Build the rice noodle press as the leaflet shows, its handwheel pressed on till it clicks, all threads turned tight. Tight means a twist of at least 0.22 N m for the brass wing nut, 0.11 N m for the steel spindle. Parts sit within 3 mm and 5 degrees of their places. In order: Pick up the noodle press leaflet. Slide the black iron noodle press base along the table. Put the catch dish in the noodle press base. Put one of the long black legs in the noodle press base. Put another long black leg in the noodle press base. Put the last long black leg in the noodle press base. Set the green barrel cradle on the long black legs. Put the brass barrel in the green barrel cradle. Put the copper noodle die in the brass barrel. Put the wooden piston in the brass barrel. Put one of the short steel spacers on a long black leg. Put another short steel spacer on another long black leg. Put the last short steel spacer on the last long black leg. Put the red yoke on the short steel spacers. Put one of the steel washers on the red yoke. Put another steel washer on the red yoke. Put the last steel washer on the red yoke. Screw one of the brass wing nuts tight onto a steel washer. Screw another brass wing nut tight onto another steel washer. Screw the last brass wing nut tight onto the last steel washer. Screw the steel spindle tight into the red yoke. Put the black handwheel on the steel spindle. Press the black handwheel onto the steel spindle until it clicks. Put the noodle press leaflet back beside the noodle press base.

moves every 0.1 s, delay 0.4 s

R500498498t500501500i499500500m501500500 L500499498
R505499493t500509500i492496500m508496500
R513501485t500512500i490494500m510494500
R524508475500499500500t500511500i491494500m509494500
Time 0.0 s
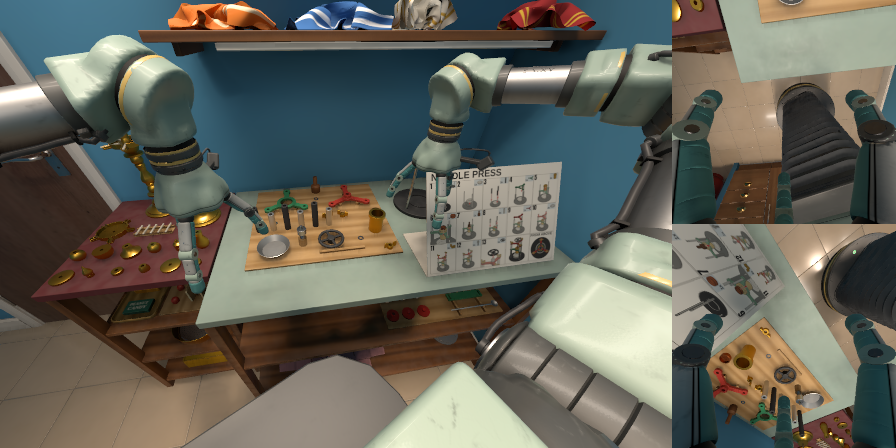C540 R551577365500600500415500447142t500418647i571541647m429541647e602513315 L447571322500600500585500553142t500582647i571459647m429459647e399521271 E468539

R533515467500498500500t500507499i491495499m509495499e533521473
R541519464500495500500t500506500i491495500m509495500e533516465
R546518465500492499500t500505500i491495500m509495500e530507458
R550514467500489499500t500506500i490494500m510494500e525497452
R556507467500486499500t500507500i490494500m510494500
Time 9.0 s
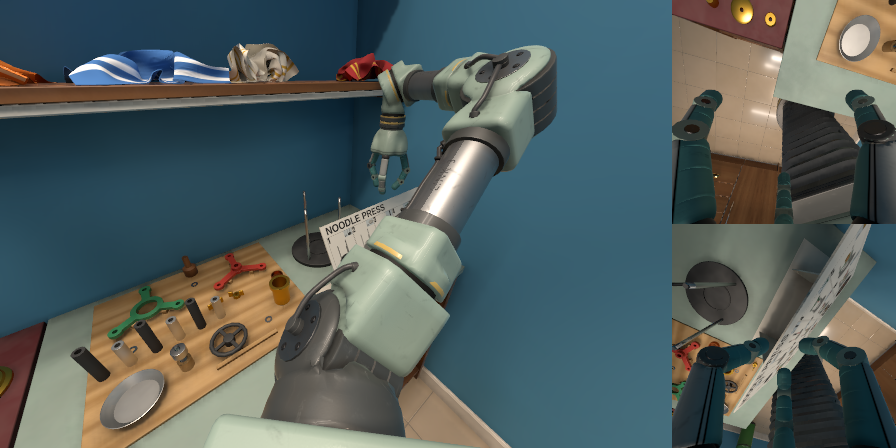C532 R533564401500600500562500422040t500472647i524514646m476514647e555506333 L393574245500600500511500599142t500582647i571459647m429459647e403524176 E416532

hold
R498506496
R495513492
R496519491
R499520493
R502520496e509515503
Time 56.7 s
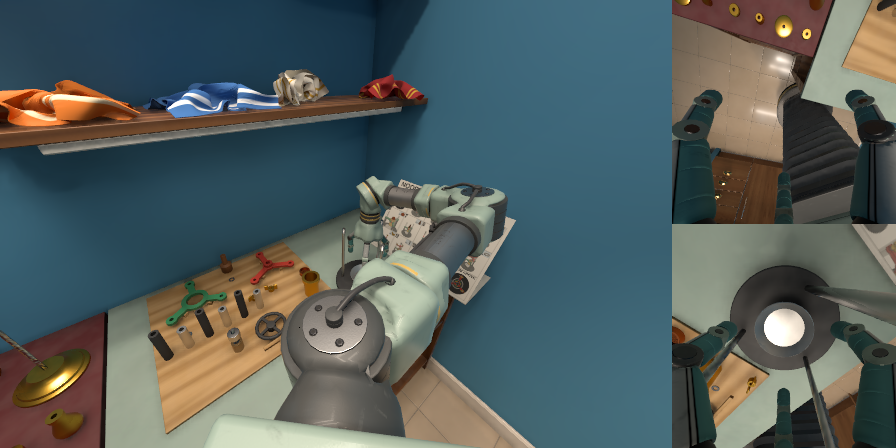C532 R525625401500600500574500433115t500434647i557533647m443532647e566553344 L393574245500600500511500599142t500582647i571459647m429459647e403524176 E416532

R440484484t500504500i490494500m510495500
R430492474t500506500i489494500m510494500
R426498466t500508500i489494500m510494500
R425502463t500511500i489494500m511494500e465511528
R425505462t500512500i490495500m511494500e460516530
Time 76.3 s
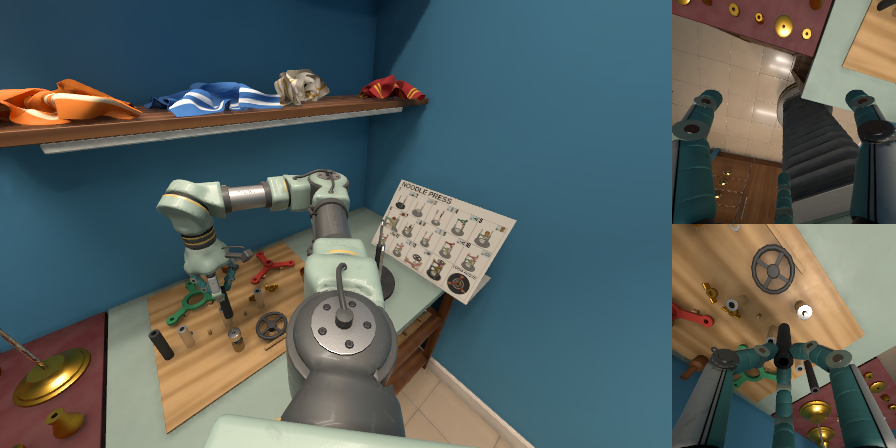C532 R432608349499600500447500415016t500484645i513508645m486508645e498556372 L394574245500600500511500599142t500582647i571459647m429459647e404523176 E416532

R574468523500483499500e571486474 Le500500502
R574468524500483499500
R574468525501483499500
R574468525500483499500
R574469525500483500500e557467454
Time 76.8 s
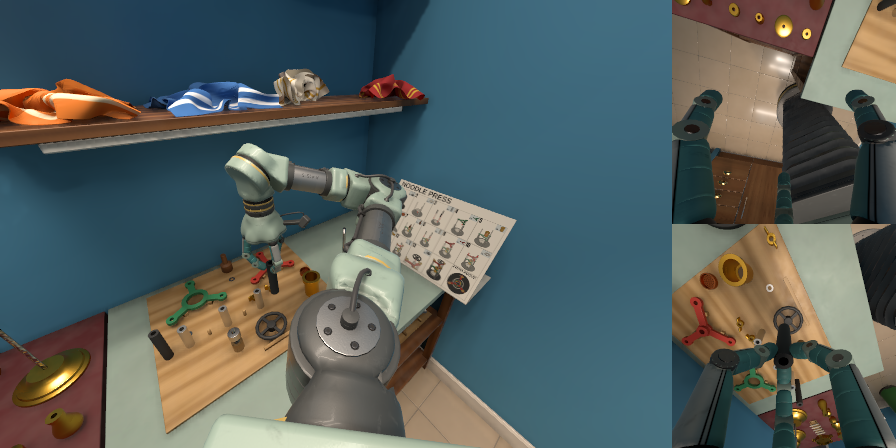C532 R463594357499600500467500406016t500484645i514508645m486508645e529558368 L393574245500600500511500599142t500582647i571459647m429459647e404524176 E416532

R575470525500484500500e550467452
R574471525501484500500e542467452
R573474524501485499500e533470456
R569478523501487499500e525475462
R560484520500490500500
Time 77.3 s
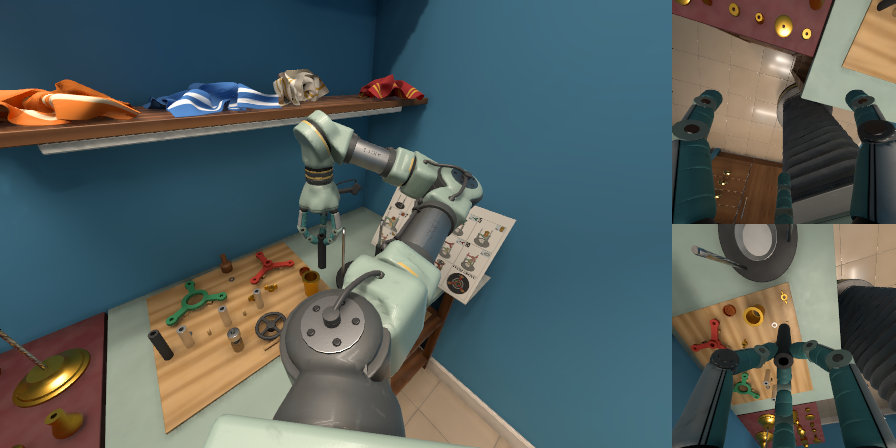C532 R493582368500600499491499400016t500484645i514507645m487508645e557547351 L393574245500600500511500599142t500582647i571459647m429459647e404524176 E416532

R550491517500494500500
R536500511
R523507507501498499500
R511508502
R505504500i487492492m512492493
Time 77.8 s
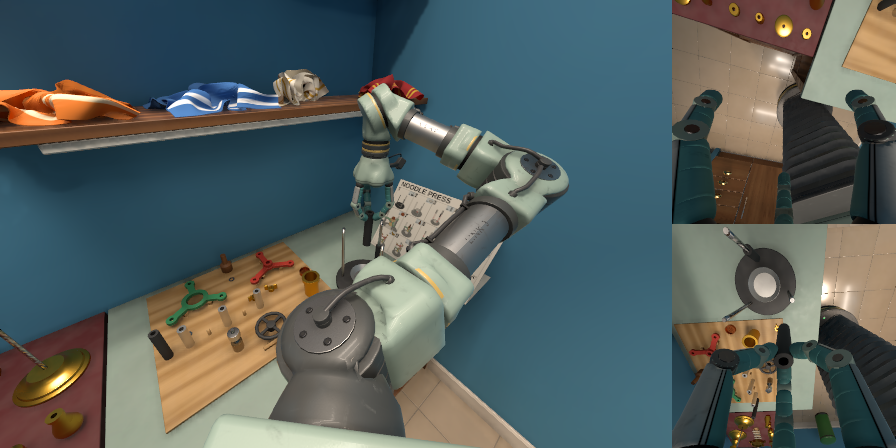C532 R523572379500600500511500401016t500484645i514507645m487508645e572535333 L393574245500600500511500599142t500582647i571459647m429459647e403524176 E416532

hold
hold
hold
hold
hold
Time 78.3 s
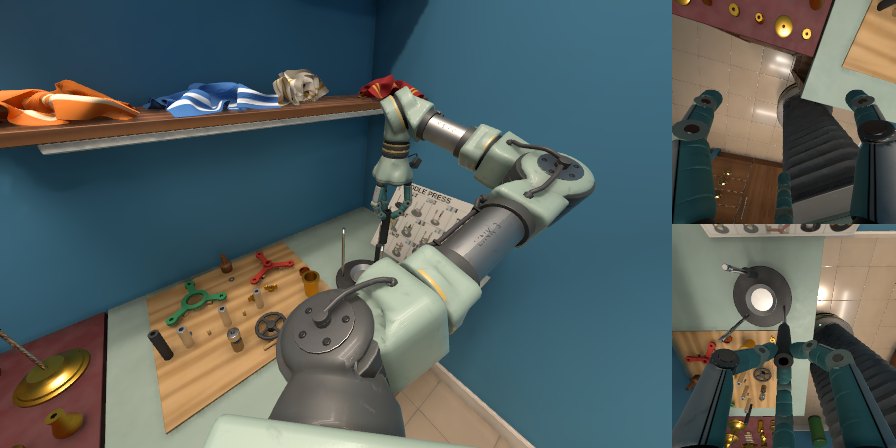C532 R532574382500600500514500401016t500484645i514507645m486508645e574535329 L393574245500600500511500599142t500582647i571459647m429459647e403524176 E416532

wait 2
R500500498
R500502498
R499504498
R500504498
R500504498
R501504498
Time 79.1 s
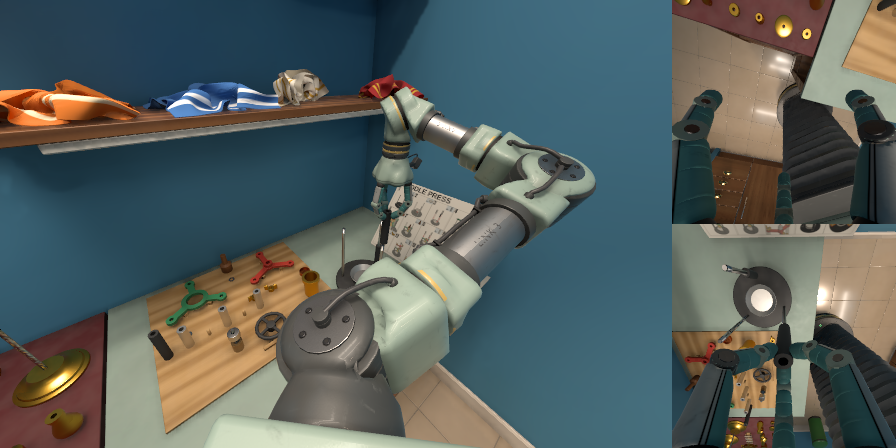C532 R533575382500600500514500401016t500484645i513508645m486508645e575535329 L393574245500600500511500599142t500582647i571459647m429459647e403524176 E416532

R501504499
R501504499
hold
R501501498
hold
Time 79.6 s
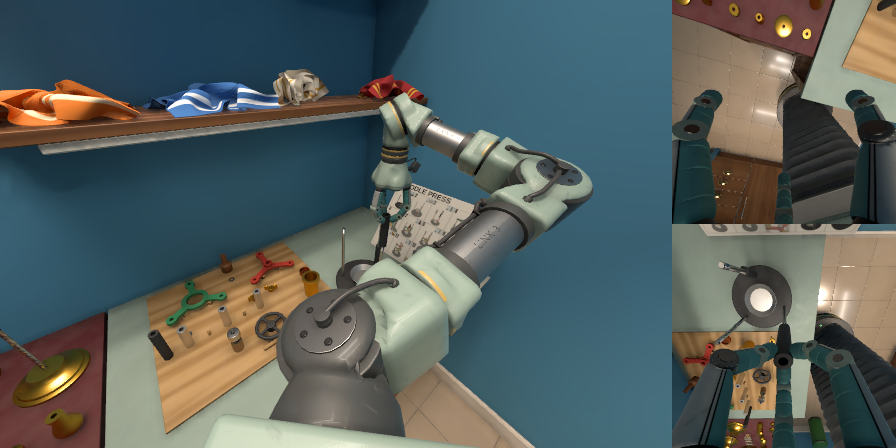C532 R532577382500600500514500401016t500484645i513508645m486508645e575537329 L393574245500600500511500599142t500582647i571459647m429459647e403524176 E416532

hold
hold
R501503498
R501508498
R502516498e502517503
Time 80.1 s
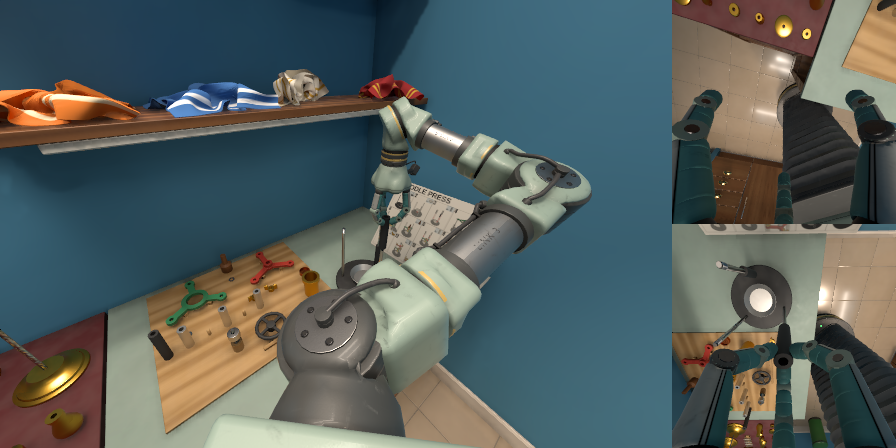C532 R532579382500600500514500401016t500484645i513508645m486508645e575538329 L393574245500600500511500599142t500582647i571459647m429459647e403524176 E416532

R502522498
R501532499
R501546499
R501550501
R501550499
R501549498e502538499 Le500500502
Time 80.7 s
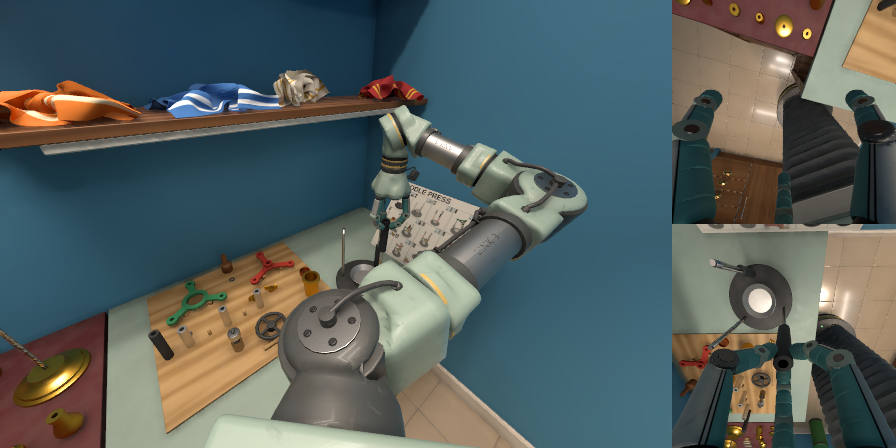C532 R533583382500600500514500401016t500483645i513508644m487507645e576542330 L393574245500600500511500599142t500582647i571459647m429459647e403524177 E416532

R501549498i489491494m512493494e500547499
R501542499e495556502
R501535499e490565502
R501528500e483571503
R500523500e482559503
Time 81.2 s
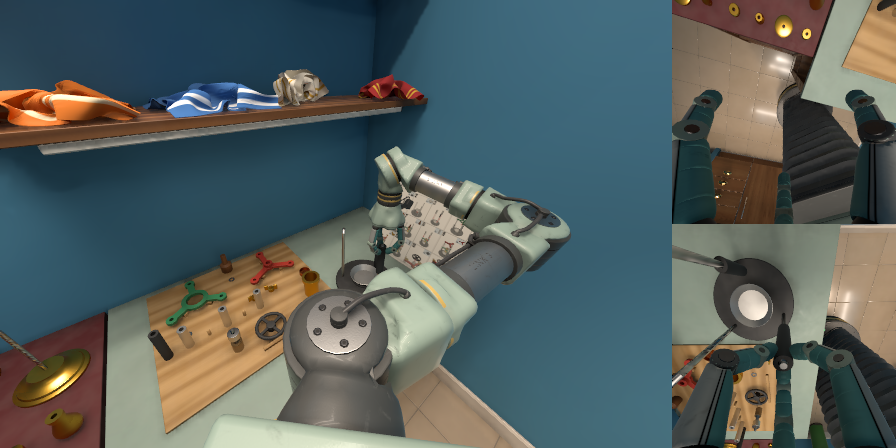C532 R532603381500600500514500401016t500483646i513508645m486507645e578556329 L393574245500600500511500599142t500582647i571459647m429459647e403524176 E416532

R499518501e485540503
Re491519503
R500503500500500499500
hold
hold
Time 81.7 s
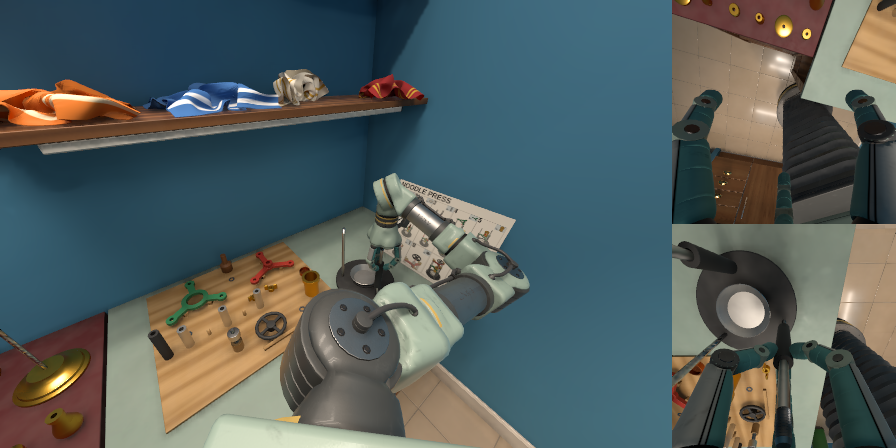C532 R532620382500600500514500401016t500483646i514508645m487508645e574582329 L393574245500600500511500599142t500582647i571459647m429459647e403523176 E416532

hold
R501499500t500508496i491494495m508494495
Rt500502499i497498499m502498499
Rt500499500i501500500m499500500
Rt500498500i502501500m498501500
Rt500496500i503501500m497501500
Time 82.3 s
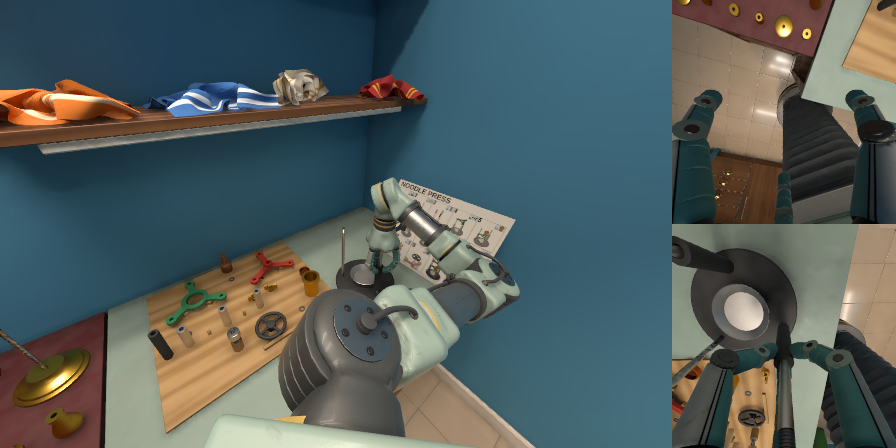C532 R532622382501600499514499401016t500484645i514508645m487508645e572587330 L393574245500600500511500599142t500582647i571459647m429459647e403523176 E416532

Rm498502500
Rt500497500i503502500m497502500
Rt500497501m497502501
R501496498i503502501m497501501
R502485497500500501500m498501501
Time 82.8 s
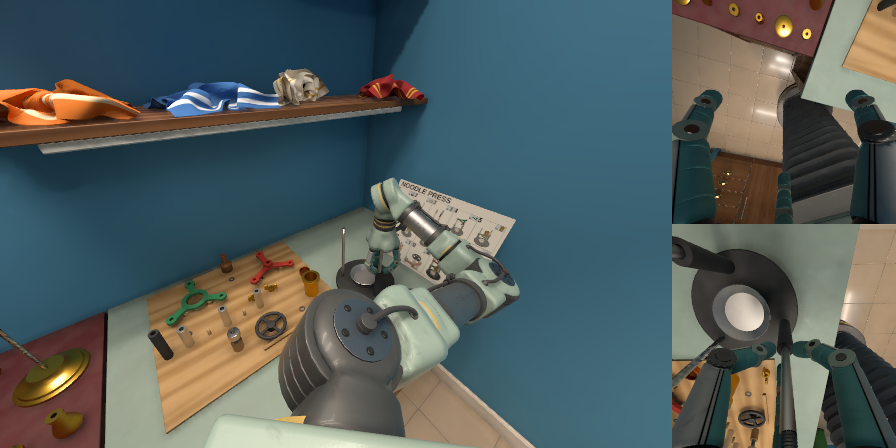C532 R532622382501600500514500401022t500480646i517509646m484509645e572587329 L393574245500600500511500599142t500582647i571459647m429459647e403523176 E416532

R502471497t500499500e506475504
R502453498m499501500e509455507
R501442499t500496500i503502500m496502500e510440508
R501439499e507437508
R498444498e505443504
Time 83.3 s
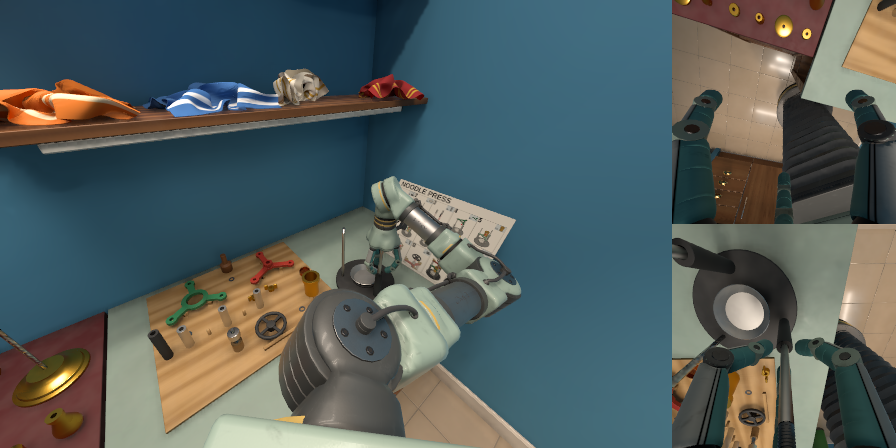C532 R532620382500600500514500401030t500477647i520512647m480511646e572586329 L393574245500600500511500599142t500582647i571459647m429459647e403523176 E416532

R491456495e500455506
R480468492e495467508
R462483486e489483516
R446491481e482490524
R433498475
